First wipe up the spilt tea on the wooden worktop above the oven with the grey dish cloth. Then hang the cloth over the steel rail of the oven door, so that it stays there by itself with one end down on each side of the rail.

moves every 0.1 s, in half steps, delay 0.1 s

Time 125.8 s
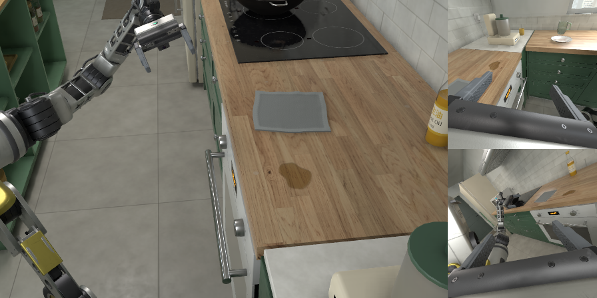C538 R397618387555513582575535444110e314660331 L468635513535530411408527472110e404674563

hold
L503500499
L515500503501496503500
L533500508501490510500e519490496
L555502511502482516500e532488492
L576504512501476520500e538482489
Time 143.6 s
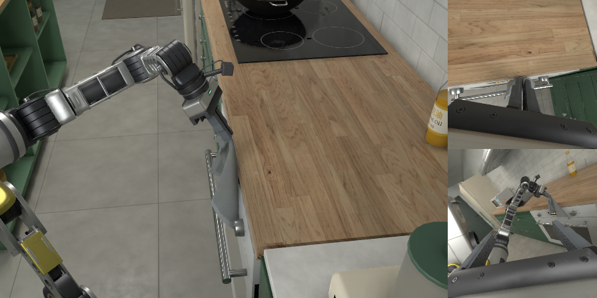C538 R397618387555513582575535444110e314660331 L504659464551585488476501403005e448645529

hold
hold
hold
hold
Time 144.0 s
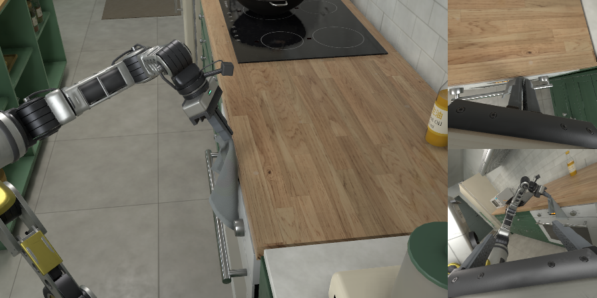C538 R397618387555513582575535444110e314660331 L504659464551585488476501403005e448645529

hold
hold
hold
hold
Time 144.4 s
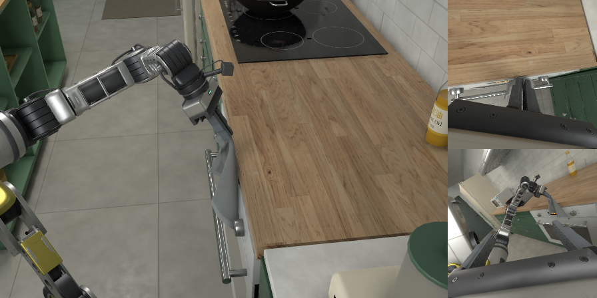C538 R397618387555513582575535444110e314660331 L504659464551585488476501403005e448645529

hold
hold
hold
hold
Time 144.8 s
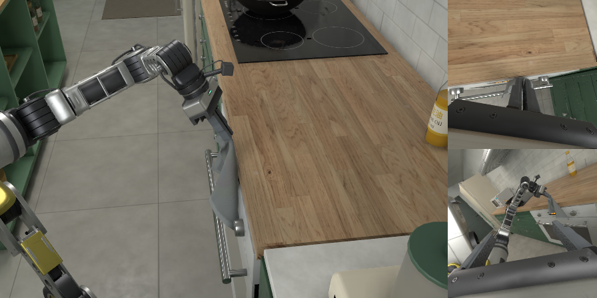C538 R397618387555513582575535444110e314660331 L504659464551585488476501403005e448645529

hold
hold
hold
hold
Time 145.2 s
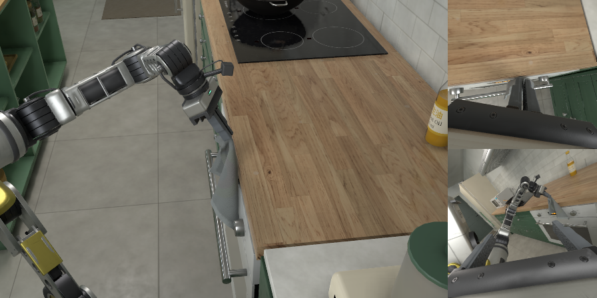C538 R397618387555513582575535444110e314660331 L504659464551585488476501403005e448645529

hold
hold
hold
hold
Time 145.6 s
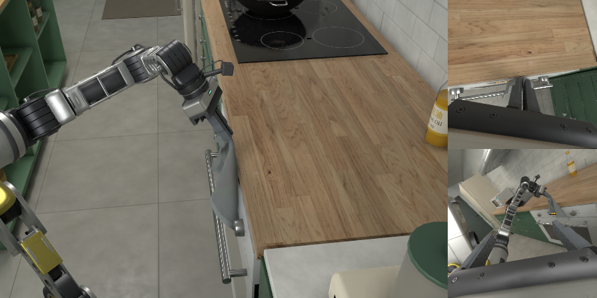C538 R397618387555513582575535444110e314660331 L504659464551585488476501403005e448645529

L500518500
L500538500
L500560500
L498576499
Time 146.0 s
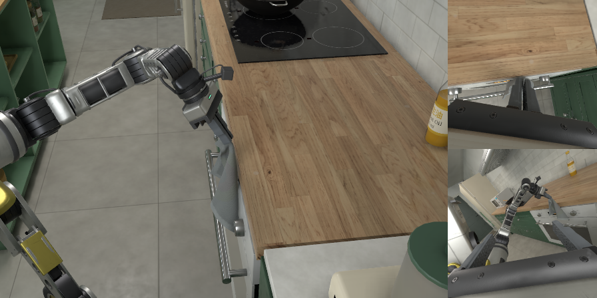C538 R397618387555513582575535444110e314660331 L504664464551585488476501403005e447648531

L500584500
L500586500
L498584499
L498584499
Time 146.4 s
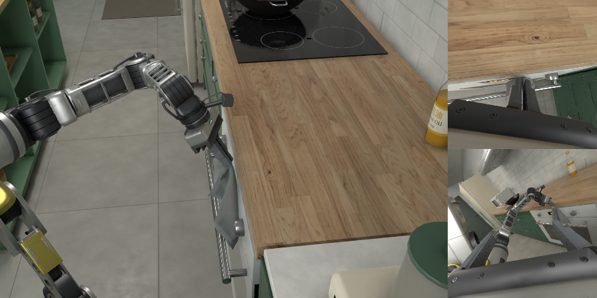C538 R397618387555513582575535444110e314660331 L504683464551585488476501403005e446654534

L500584500e493512510
L497584501
L487576498
L471572497
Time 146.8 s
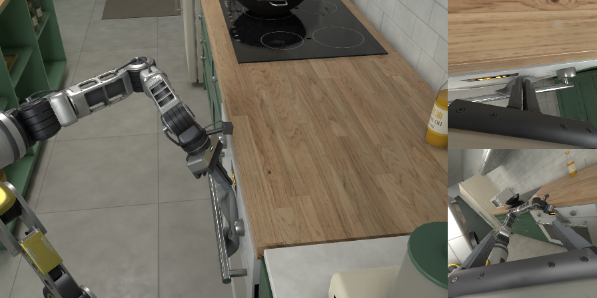C538 R397618387555513582575535444110e314661331 L503701464551585488476501403005e445658536

L448556494497502501500
L432544493498502503500
L432548493502500508500
L442560493503500514500
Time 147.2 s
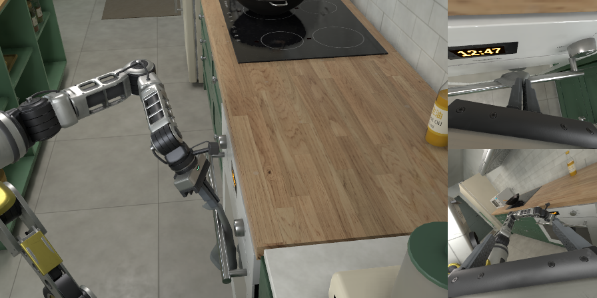C538 R397618387555513582575535444110e314661331 L491713463550586487476500403005e444660538

L463570494503500514500
L484574499502500508500
L502572501501500506500
L512566501
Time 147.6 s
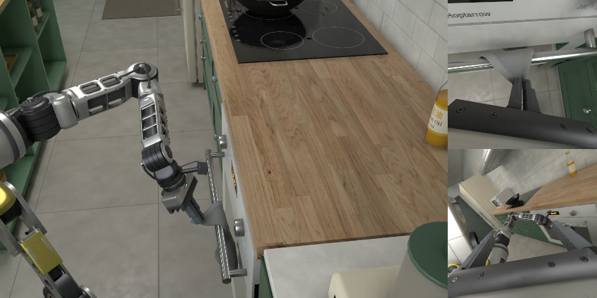C538 R397618387555513582575535444110e314661331 L485729462543589489476500403005e446662536

L513554502e513504484
L511540502e509502489
L504520501e504500493
L502506501
